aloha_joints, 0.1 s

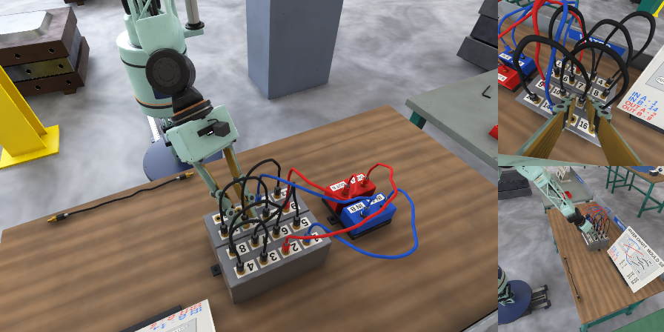R joints 3 44 104 106 12 -125, 994 10 150, 58 16 -80, 31 -95 3, 27. Torso joints 153. Base. Camera 1355 -116 721, -63 26 -73, 41 91 -3
[0.059, 0.768, 1.816, 1.853, 0.207, -2.178, 0.15, 0.153, 0.000, 0.000, 0.000]

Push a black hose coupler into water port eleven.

[0.060, 0.764, 1.814, 1.817, 0.211, -2.144, 0.15, 0.153, 0.000, 0.000, 0.000]
